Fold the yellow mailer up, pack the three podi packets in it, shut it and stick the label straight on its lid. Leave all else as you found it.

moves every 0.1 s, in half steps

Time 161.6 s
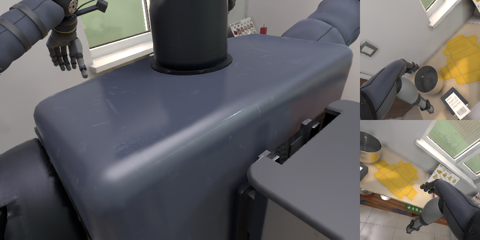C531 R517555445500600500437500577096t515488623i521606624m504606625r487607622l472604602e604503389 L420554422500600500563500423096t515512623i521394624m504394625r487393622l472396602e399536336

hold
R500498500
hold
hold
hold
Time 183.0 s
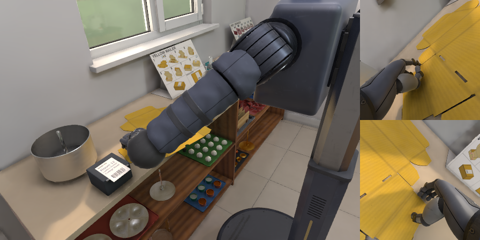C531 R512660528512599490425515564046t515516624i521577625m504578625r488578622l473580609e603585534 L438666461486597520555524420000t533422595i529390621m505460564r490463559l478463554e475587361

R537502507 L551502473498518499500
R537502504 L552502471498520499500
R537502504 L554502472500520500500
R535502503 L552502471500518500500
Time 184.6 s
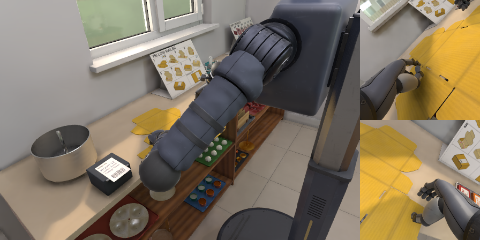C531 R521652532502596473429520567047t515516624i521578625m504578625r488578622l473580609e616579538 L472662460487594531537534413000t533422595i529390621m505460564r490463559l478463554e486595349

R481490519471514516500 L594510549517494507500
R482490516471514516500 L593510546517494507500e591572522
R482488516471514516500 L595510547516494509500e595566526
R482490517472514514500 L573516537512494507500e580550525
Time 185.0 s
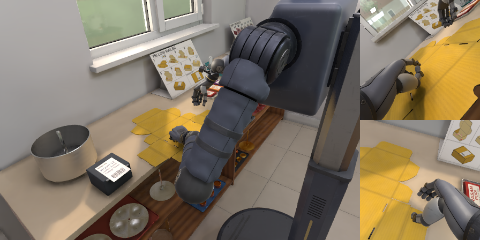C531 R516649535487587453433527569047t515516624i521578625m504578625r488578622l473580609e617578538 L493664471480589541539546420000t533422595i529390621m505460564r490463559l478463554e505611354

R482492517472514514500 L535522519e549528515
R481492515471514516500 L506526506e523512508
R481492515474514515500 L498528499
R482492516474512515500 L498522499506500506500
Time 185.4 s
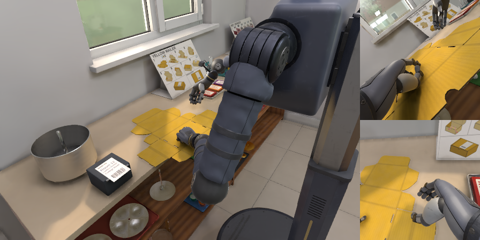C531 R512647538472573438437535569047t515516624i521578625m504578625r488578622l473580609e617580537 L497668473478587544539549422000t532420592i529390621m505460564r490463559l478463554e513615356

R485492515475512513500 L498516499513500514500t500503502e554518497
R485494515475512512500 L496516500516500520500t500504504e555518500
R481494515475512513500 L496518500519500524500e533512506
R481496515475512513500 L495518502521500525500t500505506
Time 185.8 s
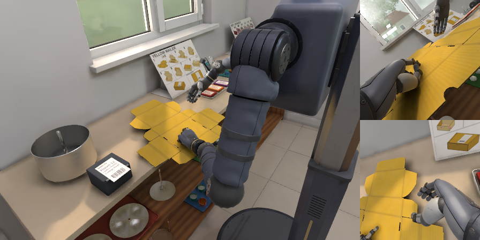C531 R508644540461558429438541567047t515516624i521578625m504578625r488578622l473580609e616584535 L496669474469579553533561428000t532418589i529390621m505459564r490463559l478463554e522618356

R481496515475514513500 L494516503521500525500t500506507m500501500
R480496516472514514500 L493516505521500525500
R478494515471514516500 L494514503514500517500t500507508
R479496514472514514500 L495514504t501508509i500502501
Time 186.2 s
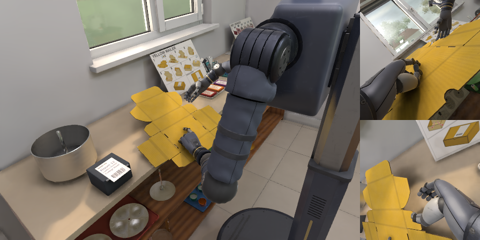C531 R503642543446535423440548564047t515516624i521578625m504578625r488578622l473580609e613590531 L496669475456562565520578440000t532418589i529389621m505460563r490463559l478463554e518618360

R479496514472514514500 L494514503499500502500t501509510
R479496514472514514500 Li500503501m500501501
R478494515471514516500 Lt501510511
R479496514472512514500 L495514502t501511511
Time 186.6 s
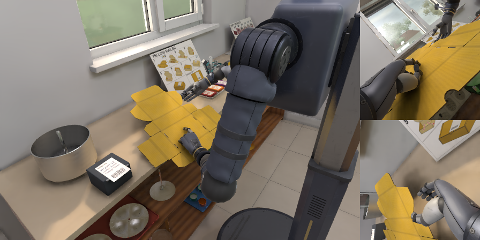C531 R499639546436511424441555559047t515516624i521578625m504578625r488578622l473580609e607596526 L496669475456561566520578441000t532418590i529390621m505460563r490463559l478463554e518618360

R486500509482508508500 Lt501512512
Lt501513512m501500501
R498502504 Lt501513512
Lt502513513m500499500
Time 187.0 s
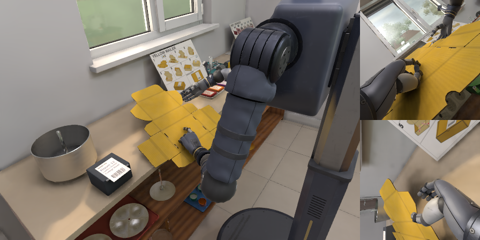C531 R497639547433503426440557556047t515516624i521578625m504578625r488578622l473580609e605597524 L496668475456560566520579441000t532420592i529390621m506461564r490463559l478463554e518618360

R494502499 Lt502513513i499502501
R469502474e489500499 Lt502514513
R440504447e475504491
R427502433e466508486 L495518502t502515513
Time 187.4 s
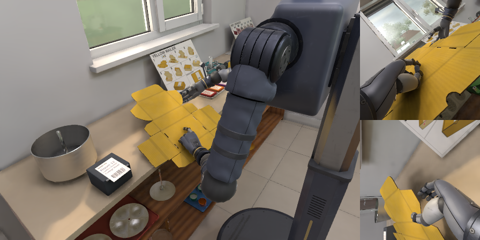C531 R491639541433503426440557556047t515516624i521578625m504578625r488578622l473580609e602598523 L496668475456560566520579441000t532420593i529391622m505460564r490463559l478463554e518618360

R429504434 L495518502496500500500
R454502459 L496518500488498493500
R482502488 L496518498480498487500t502515513
L498516499476498482500
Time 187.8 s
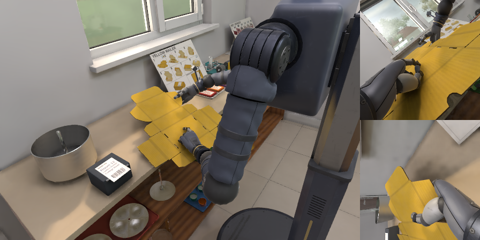C531 R481639531433503426440557557047t515516624i521578625m504578625r488578622l473580609e597599521 L496668475459566562524574437000t533421593i529390621m505460564r490463559l478463554e519618358

L499516497476500482500t502515513
L499516497476500482500
L498516499477498483500t501514512i500502501
R499502502i501499500 L498516499477500483500
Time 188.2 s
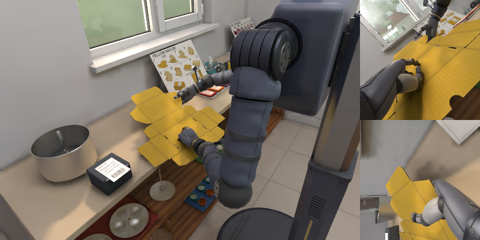C531 R481639532433503426440557556047t515516624i521578625m504578625r488578622l473580609e597599521 L497668474469580552534560428000t534424596i529389621m505460564r490463559l478463554e527619356

L498518499474500481500t500512510
L498522499468500478500t500511509i500504502
L499524497465500476500
L500528496469500481500t500507506i501505502
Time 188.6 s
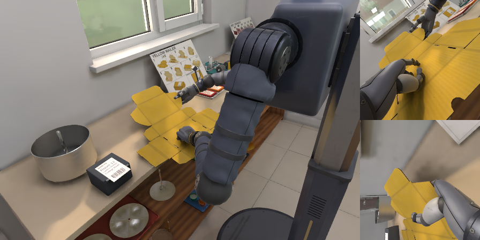C531 R481639531433503426441557556047t515516624i521579626m504578625r488578622l473580609e597599521 L497667474481591538541542419000t533427599i528387621m505460564r490463559l478463554e512615358

Ri500498500 L500530496478500490500t500506505i501505502
Lt500505505
Lt500507506i501507502
Ri500497499 Lt500506506
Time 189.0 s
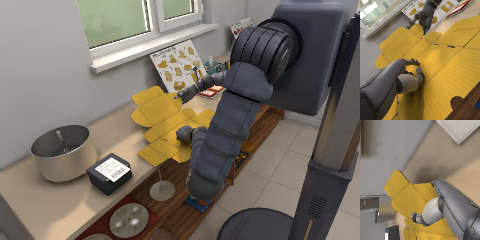C531 R481639531433503426440557556047t515516624i521579626m504578625r488578622l473580609e597599521 L498667473485593533543537417000t533426598i528386620m505460564r490463559l478463554e509614359

R502498496504506497500 Lt500506505i501509503
R510486481512518495500 Lt499505505
R525474466519520499500i500497500 Li502509503
R541468454522508510500 Lt499504504i502509504
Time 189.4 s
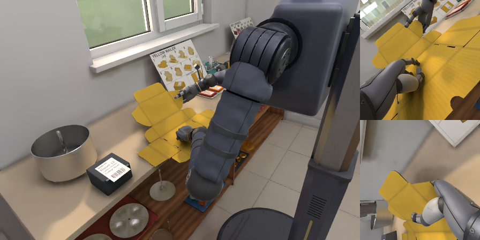C531 R484635528426510434448553567047t515516624i521578625m504578625r488578622l473580609e607596526 L498668473485593533543537417000t533426598i528386620m505460564r490463559l478463554e509614359

R546468452524494515500 Lt499504504i502510504
R547470455524486518500 Lt499503504
R544474460525484521500 Lt499503503i502513504
R543486462523482521500 Lt499502503
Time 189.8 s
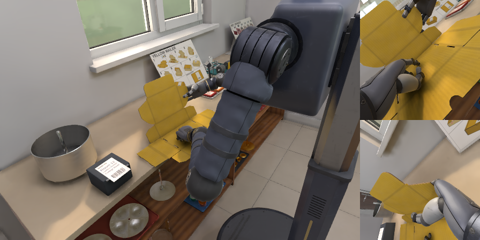C531 R495629517429514431437532571046t515516624i521577625m504578625r488579622l473580609e621598523 L498668473485593533543536417000t533425597i528386620m505460564r490463559l478463554e509614359

R544494465522482523500 Lt499502502i502514505
R544500465521484525500 Lt499501502i502514505
R544504465521484525500i500500501 Lt499501502i502515505
R546512461522484526500i500502500
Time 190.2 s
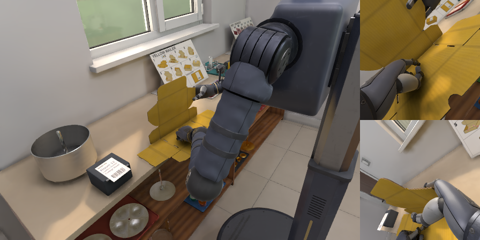C531 R505628509436514424425508565046t515516624i521576625m504578625r487580622l472581609e630609508 L497668473485593533543536417000t533423595i529388621m505460564r490463559l478463554e509614359

R550518459521486528500i500502500r500498499l500499500e522534426 L500526496t499502503
R551526457521488529500r500497499e519530426 Li501515504
R552536455519488528500
R553548452520490527500 Li501516505
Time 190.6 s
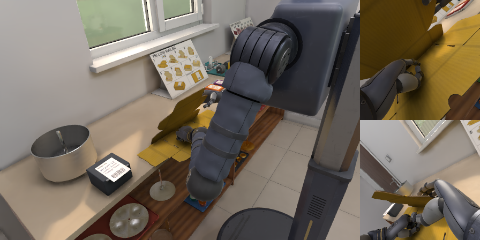C531 R517633499441513421420481557047t515516624i521577625m504578625r487579621l472581609e634615491 L497668473484593533543536417000t533422595i529388620m505460564r490463559l478463554e509614359

R545546459515492522500r500498500l500498500 Li501516505
R521526477 Lt499502503i501517505
R502508496501498503500r500501501
Rl500497500 Lt499502502
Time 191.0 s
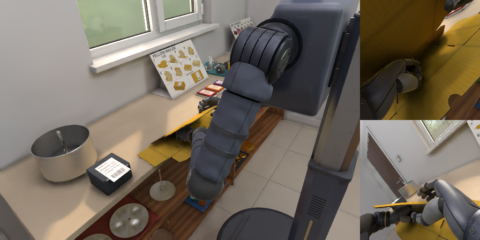C531 R523638493442513420421468552047t515516624i521577625m504578625r487577621l473582609e634618483 L497668473484593533543537417000t533422595i529388621m505460564r490463559l478463554e509614359

Rl500496501 Li500518505
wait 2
Li500519505
Rl499496500
hold
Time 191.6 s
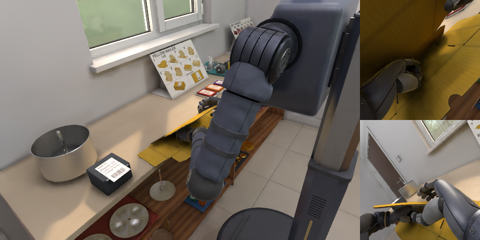C531 R523638494442513420421468552047t515516624i521577625m504578625r487578622l473581609e634618483 L497668473484593533543537417000t532422595i529389621m505460564r490463559l478463554e509614359

Lt500503502i500519505
Li500520505
hold
Lt500502503
hold
hold
Li499520505
hold
hold
Rl499496501 Li499521505
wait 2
Lt500501502
hold
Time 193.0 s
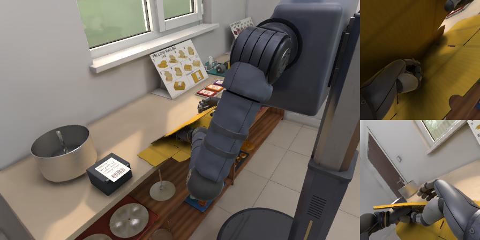C531 R523638494442513420421468552047t515516624i521577625m504578625r487578622l472580609e634618483 L497668474484593533543537417000t533422595i529390621m505460564r490463559l478463554e509614359

Lt500501501i499521505
Rl499497500
hold
Li499522505
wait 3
Lt500501501i498522505
hold
hold
R472480526492506489500
R448460554485510478500
R440458570481512476500 Li499522506
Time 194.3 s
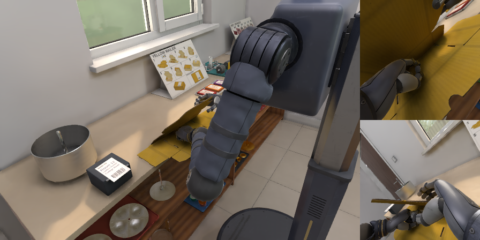C531 R519635497440513421421474555047t515516624i521577625m504578625r487578622l472578609e633617489 L497668474484593534542537417000t533422595i529390621m505460564r490463559l478463554e509614359

R441470575483514477500e476478574
R445482581485516481500l500500499e471476571
R453492586486518483500l501502500e470478559
R488496589491512488500l501503500e486480543
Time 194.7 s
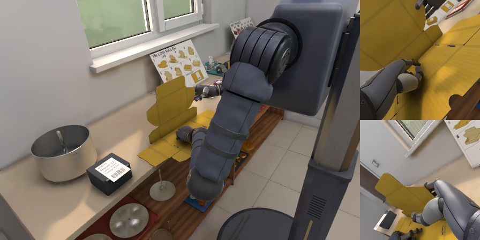C531 R507629514435513425424494565047t515516624i521578625m504578625r487578622l472577609e627612503 L497668474484593534542537417000t533422595i529390621m505460564r490463559l478463554e509614359

R527500585498506492500e506480531
R550502568507498495500e522480526
R555502546515490497500e528478524
R550504518521484495500 Lt501500500i499521505
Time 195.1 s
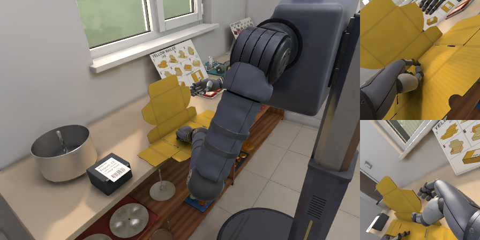C531 R515629531435519426425497566047t515516624i521578625m504578625r487578622l473580609e630607510 L497668474484593534542537418000t533422595i529390622m505460564r490463559l478463554e509614359

R540504497526480494500
R537504486528480495500
R537504486528480495500
R536504488528480495500 Lt499500500
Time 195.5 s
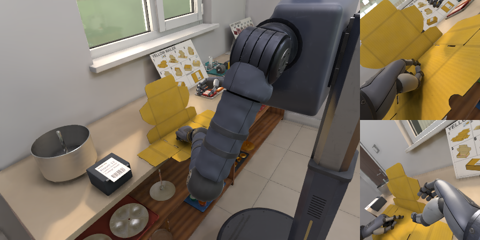C531 R525630529447537424416488552047t515516624i521578625m504578625r487578622l473580609e636603513 L497668474484593534542537418000t533422595i529390621m505460564r490463559l478463554e509614359

R537506486529480493500
R537506486529480493500 Li498521504
R535504485526478494500
R535504485526478494500 Li498522504
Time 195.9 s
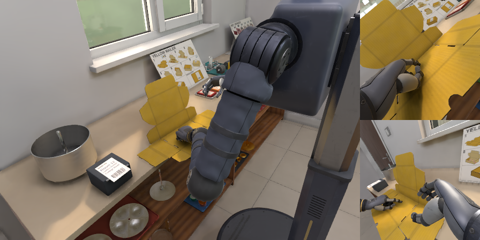C531 R534632525461556427408483535047t515516624i521578625m504578625r487578622l473580609e643597516 L497668474484593534542537418000t532422594i529390621m505460564r490463559l478463554e509614359

R537504486528480495500
R537504486528480495500 Li499523505
R536504483529480493500
R536506483529480493500e527462517 Lt500501501i499523505
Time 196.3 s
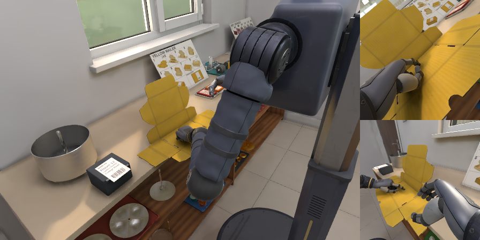C531 R543633522475573436403481517047t515516624i521578625m504578625r487578622l473580609e649591519 L497668474484593534542537417000t532422594i529390621m505460564r490463559l478463554e509614359

R535506485526482494500 Li499524505
R520502493515488497500
R505500498 Li498524505
hold
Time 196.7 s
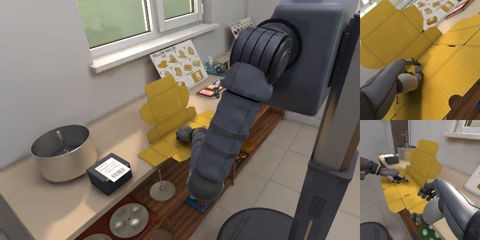C531 R548634520482581444402482506047t515516624i521578625m504578625r487578622l473580609e652585521 L497668474484593534542537417000t532422594i529390621m505460564r490463559l478463554e509614359

hold
Li498525506
hold
R496502503
Li499524506
hold
R497502501 Lt500500499
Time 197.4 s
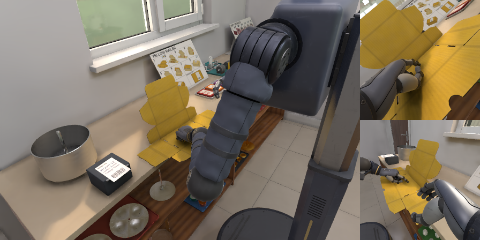C531 R548634520482581444402482506047t515516624i521578625m504578625r487578622l473580609e652586521 L497668474484593534542538418000t532422595i529390622m505460564r490463559l478463554e509614359

hold
Li499523505
Rt505502501i500504500m500501500
Rt529515499i501520499m500513503r500505500l500501500
Rt549538487i503541491m500539500r499521500l497508498
Rt550558469i505556476m500560488r497540495l493521493
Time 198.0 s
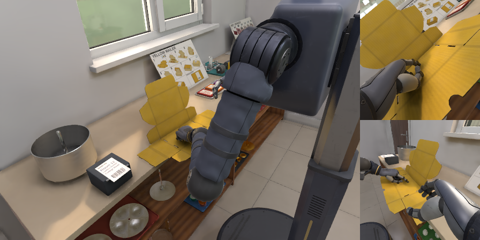C531 R548634520482581444402482506051t542528624i522597624m504592628r487585622l472582609e652586521 L497668474484593534542538418000t532422594i529390622m505460564r490463559l478463554e509614359

Rt523568456i505545474m500559476r496555481l490529487
Rt495556460i503523484m500538477r496544477l491533480
Rt485533477i501508492r498522485l494520486 Li498522504
Rt488512493i500501499m500503497
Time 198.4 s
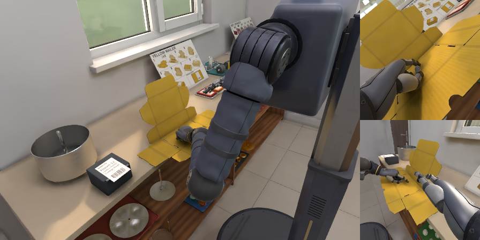C531 R548634520482581444402482506034t567596579i527640601m504650606r483638604l462615594e652586521 L497668474484593534542538418000t532422594i529390622m505460564r490463559l478463554e509614359

Rt497496506i501493506m500480514r501490508l500500499
Rt492489514i502481515m501424520r503448519l503476513 Lt500500501i499523505
Rt484483517i502476518m501393483r506406495l511435508
Rt476483512i502481512m501412449r506411455l516421476
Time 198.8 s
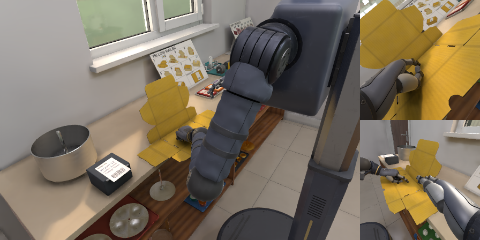C531 R548634520482581444402482506000t552592589i528625613m505580624r486589621l465593603e652586521 L497668474484593534542537417000t532422594i529390621m505460564r490463559l478463554e509614359

Rt481488507i501490506m501459445r504449439l512444453
Rt489494502i500492504l508480457
Rt496497500
Rt498497501m500501494r500500496l501501495
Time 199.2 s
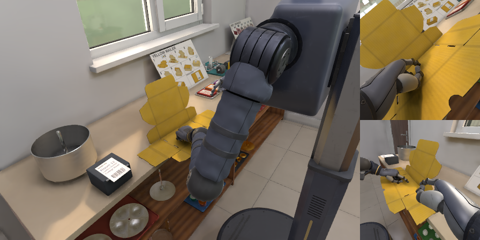C531 R548634520482581444402482506000t533580595i529612621m506539569r490538560l478537557e652586521 L497668474484593534542537418000t532422594i529390621m505460564r490463559l478463554e509614359

R502510488506504501500t500498500i500498501r500500498l500500498 L503508495t501500500
R511522463520508504500 L500478500
R516528445530512507500 L496468503490510497500i498521505
R516528441531514510500 L490480501494524499500t499500500i498516502
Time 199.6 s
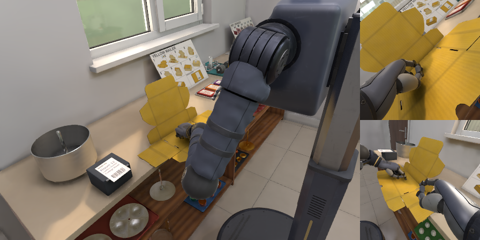C531 R550639514477587456403479509000t533579595i529610622m506540564r490538559l478537555e659583518 L497664474486594531541534415000t533422594i528410626m505460564r490463559l478463554e505612359

R514528441531514510500 L486492501496532498500t499500500i499500500
R511528442529512509500e533518447 L485498503498532499500i500489498
R509528441528512511500e535556401 L485498506500532500500i501483497
R514532441531512510500e536572362 L486498504500534500500i501485497
